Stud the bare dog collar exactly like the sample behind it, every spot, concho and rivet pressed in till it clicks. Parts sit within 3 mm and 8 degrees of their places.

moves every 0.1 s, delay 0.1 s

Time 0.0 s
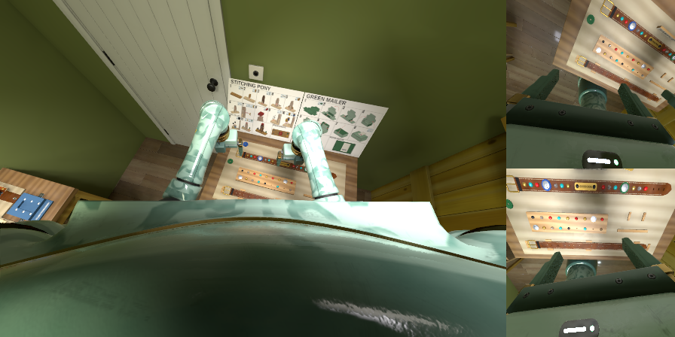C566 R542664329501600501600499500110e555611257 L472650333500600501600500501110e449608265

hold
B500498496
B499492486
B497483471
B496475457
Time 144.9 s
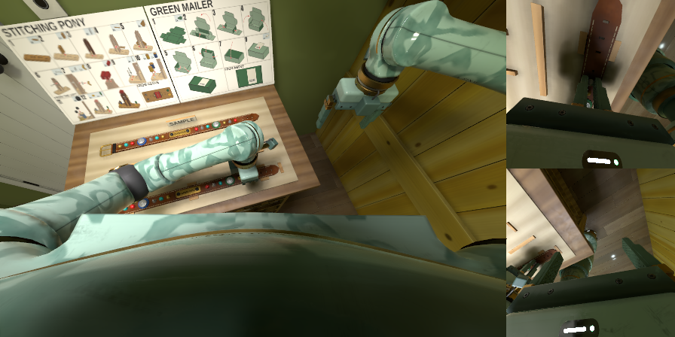C566 R561596326500600500600500500110e621541287 L494635303500600500528500404011e427597283

hold
L499503499e501504495
L499500499500500500510
hold
L500500499
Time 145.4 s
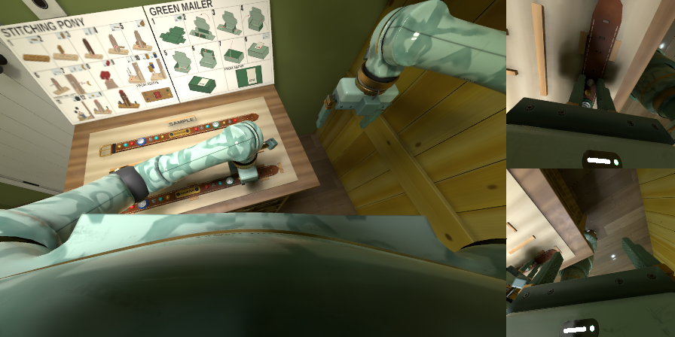C566 R561596326500600500600500500110e621541286 L494635302500600500528500404021e427597281

hold
L500499499
L500493500
L500487500
L500490500
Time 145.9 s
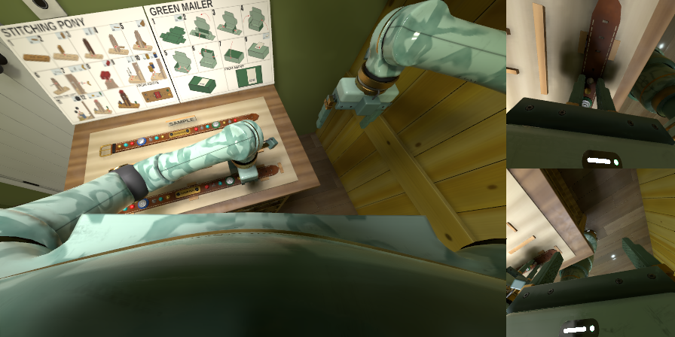C566 R561596326500600500600500500110e621541287 L494632302500600500528500404021e427596283

L500496500
hold
L500500500500500500479
hold
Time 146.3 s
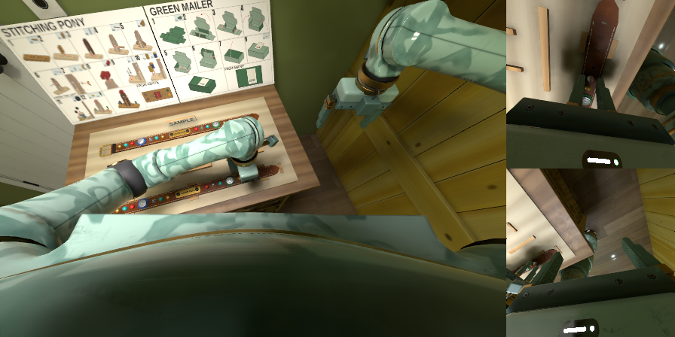C566 R561596326500600500600500500110e621541286 L494631303500600500528500404016e427595284

hold
hold
L500500499
L500504499
L500508499
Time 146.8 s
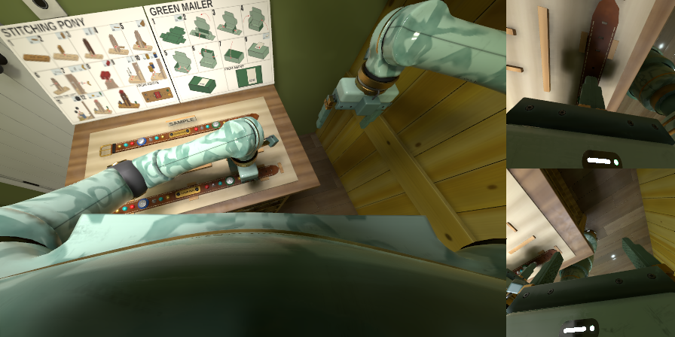C566 R561596326500600500600500500110e621541287 L494632303500600500528500404000e427595284

L500509500
L499512500
L499512500
hold
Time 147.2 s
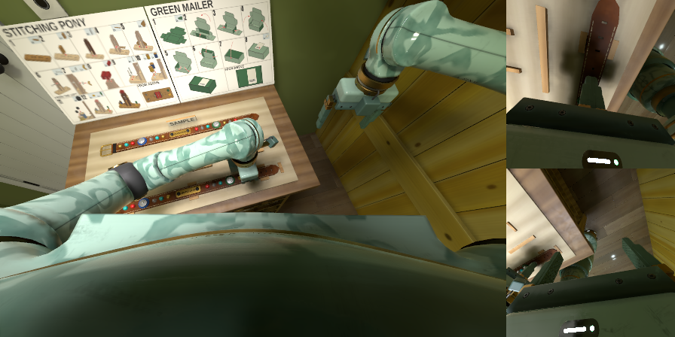C566 R561596326500600500600500500110e621541287 L494633303501600501528501404000e427596284

hold
hold
L500504500
L499497501
L493490504e494495504
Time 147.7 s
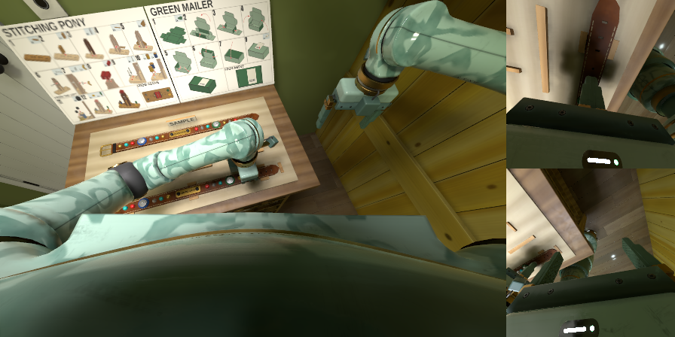C566 R561596326500600500600500500110e621541287 L494633303500600500528500404000e427595284

L484486509500500500522e487492504
L472489515e478492501
L463494521
L457497525
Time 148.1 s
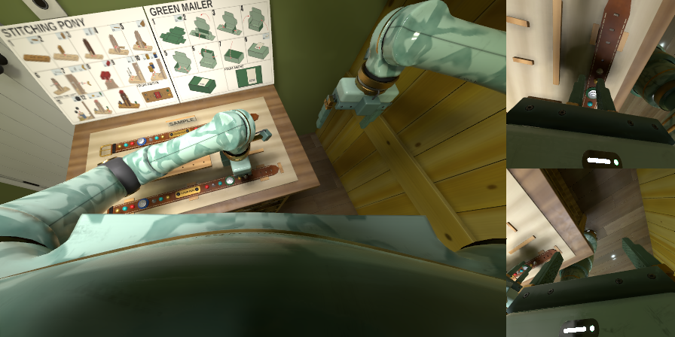C566 R561596326500600500600500500110e621541287 L488629306500600500528500404022e421593285

L454498527
L453500527e473496488
L453502527e477498486
L458503524e482497489
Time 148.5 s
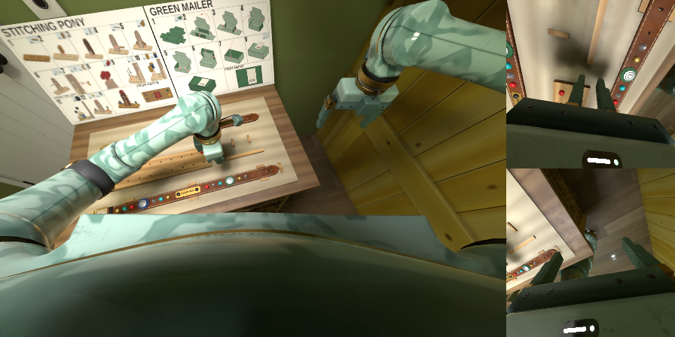C566 R561596326500600500600500500110e621541287 L466628319501600500528500404022e406590280

L467502518e487497493
L482501510
hold
hold
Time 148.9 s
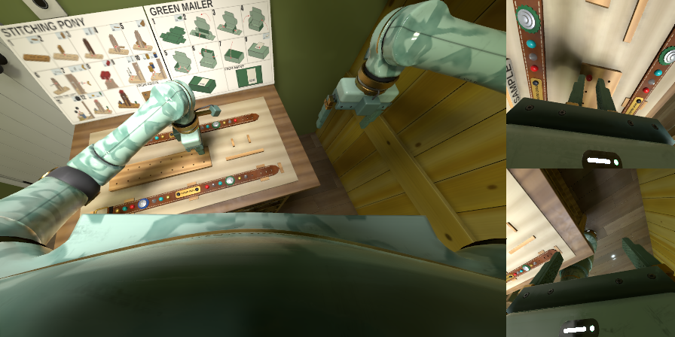C566 R561596326500600500600500500110e621541286 L455628325500600500528500404022e402589278

hold
hold
L500506499
L500511499
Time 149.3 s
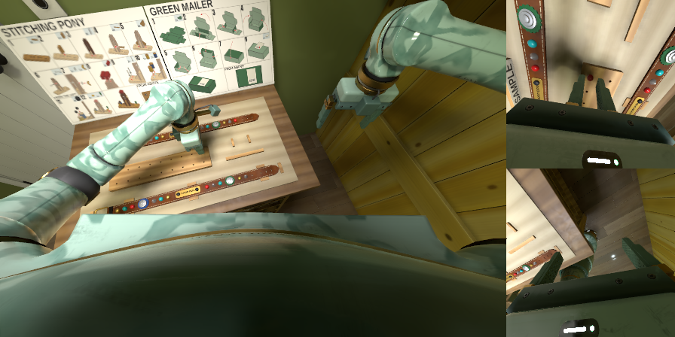C566 R561596326500600500600500500110e621541286 L455628325500600500528500404022e402589278

L500511499
L500507500
hold
hold
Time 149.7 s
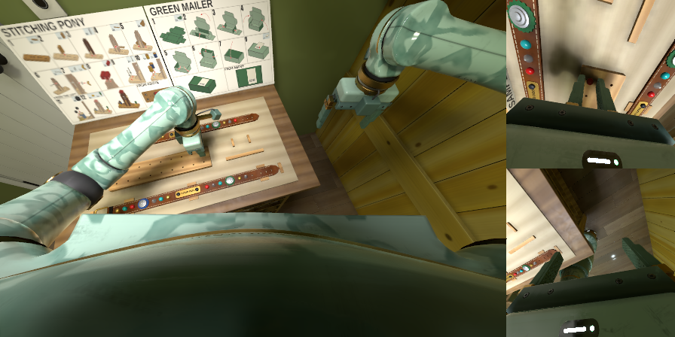C566 R561596326500600500600500500110e621541286 L455633325500600500528500404022e404591276

hold
L500500500500500500478
hold
hold
hold
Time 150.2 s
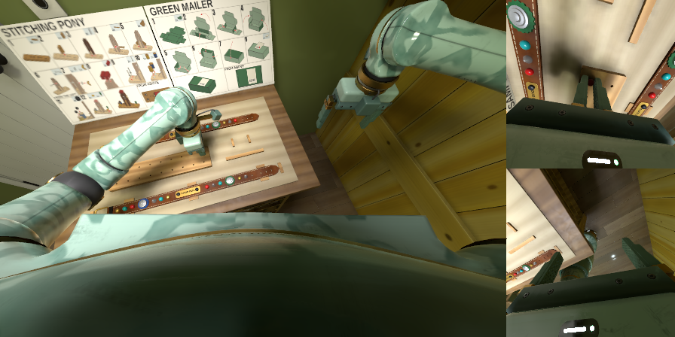C566 R561596326500600500600500500110e621541286 L455633325500600500528500404012e404591276

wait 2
L500494499
L501489499
L507487496
L515489493
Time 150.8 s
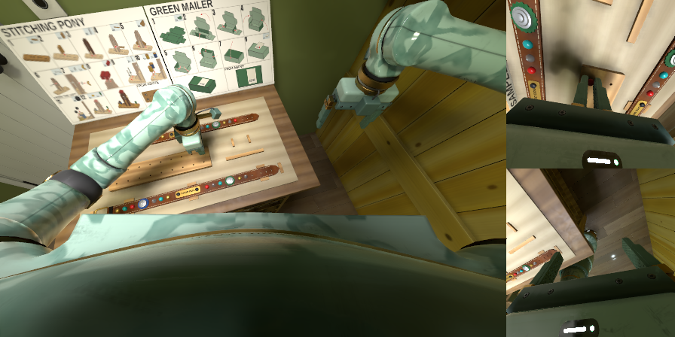C566 R561596326500600500600500500110e621541287 L455630325500600500528500404012e403590278

L524492488
L533496484e517503509
L539498481e523506509
L542499479e526505510
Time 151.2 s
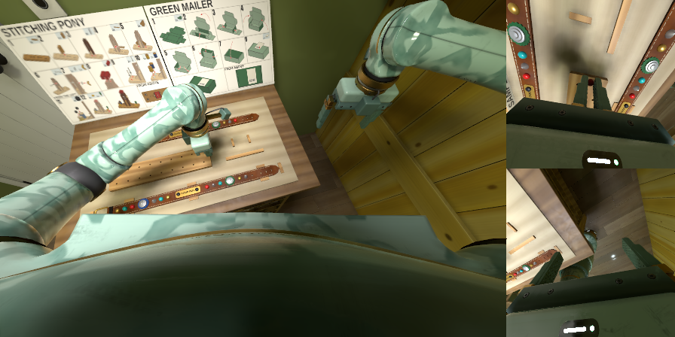C566 R561596326500600500600500500110e621541286 L467628320500600500528500404012e409590282

L543500479e527504510
L543501479e530505510
L543502479e532506508
L542503479e532505506
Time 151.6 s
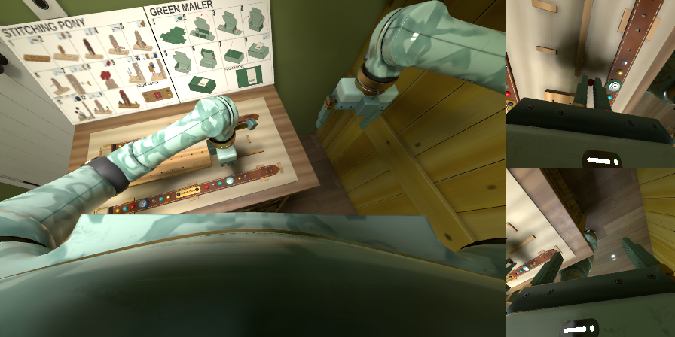C566 R561597326500600500600500500110e621541287 L485628311500600500528500404012e422592286

L536503482e529504503
L528502485e524504501
L516501491
hold
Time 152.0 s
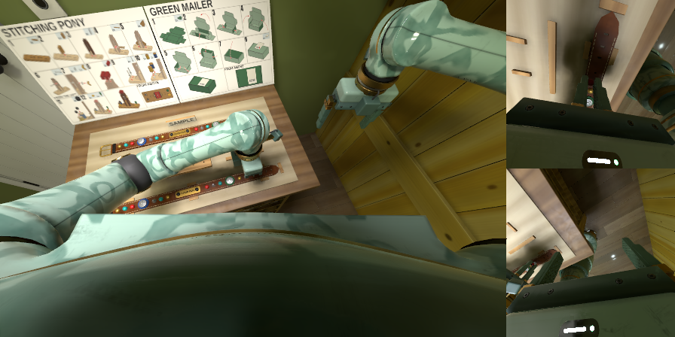C566 R561597326500600500600500500110e621541287 L499629304500600500528500404012e432594287

hold
hold
hold
L501506500
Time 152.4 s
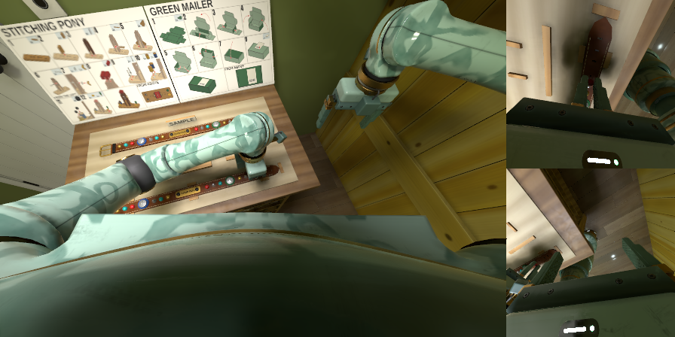C566 R561596326500600500600500500110e621541286 L499629304500600500528500404012e432594287

L501512500
L500513499
L500509499
L500507500
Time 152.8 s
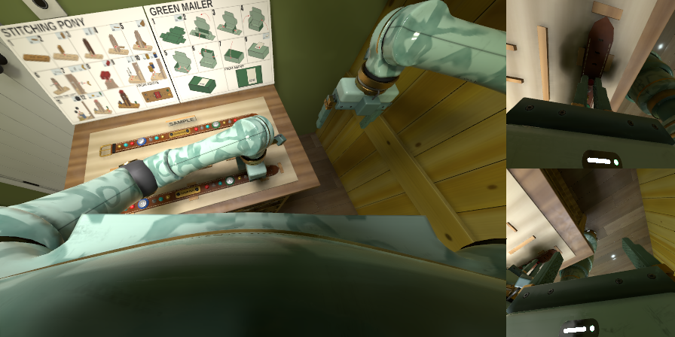C566 R561596326500600500600500500110e621541286 L499634304500600500528500404012e433596284

L500506500
L500506499
L499508499
hold
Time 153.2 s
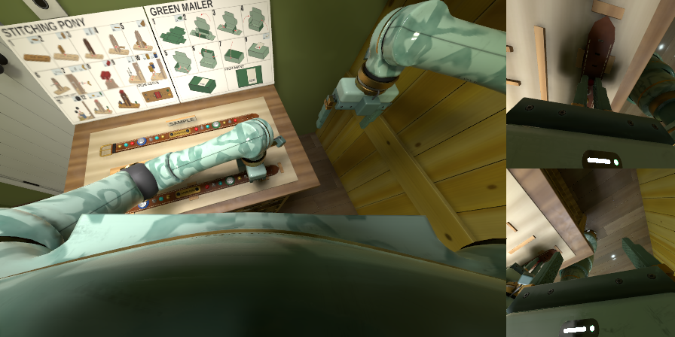C566 R561596326500600500600500500110e621541287 L500635304500600500528500404012e433597283

hold
hold
L500503499
L500500499500500500510
hold
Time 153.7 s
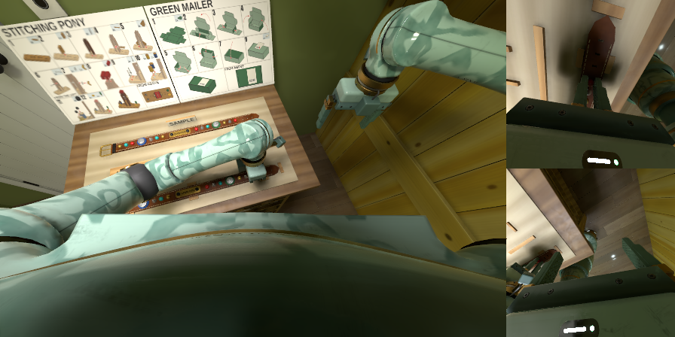C566 R561596326500600500600500500110e621541287 L500635304500600500528500404012e433597283

hold
hold
L499499500
L499493500
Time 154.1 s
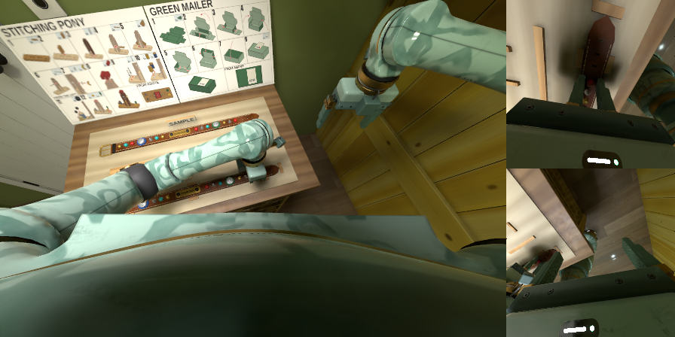C566 R561596326500600500600500500110e621541286 L499635304500600500528500404022e433597283

L499487500
L494485500
L489483500500500500538
L488473501e484474524
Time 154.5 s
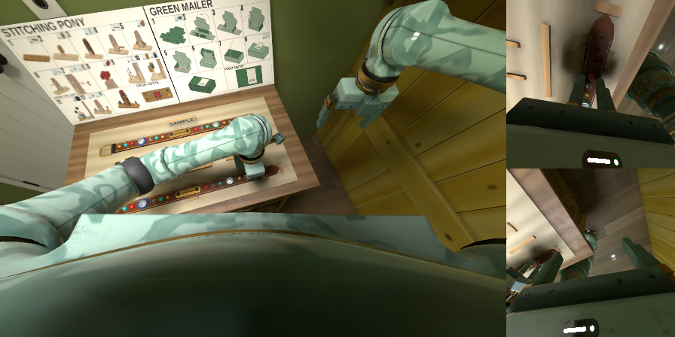C566 R561596326500600500600500500110e621541286 L497629304500600500528500404027e429593287

L490462501e485460534
L490455501e487455534
L490454500e489456529
L490456500e491459524
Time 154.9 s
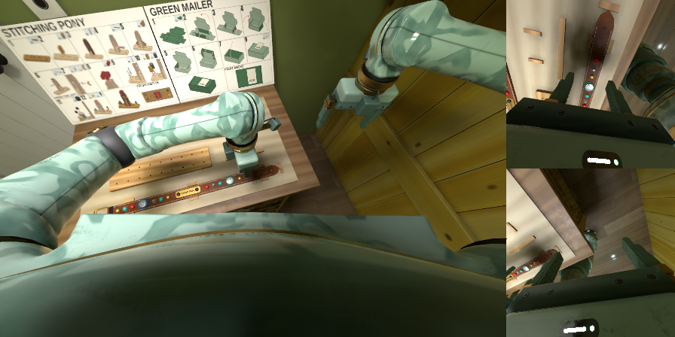C566 R561597326500600500600500500110e621541286 L493614304500600501528501404060e425581297

L490460500e492463519
L491466500e493469513
L493475500
L496486500
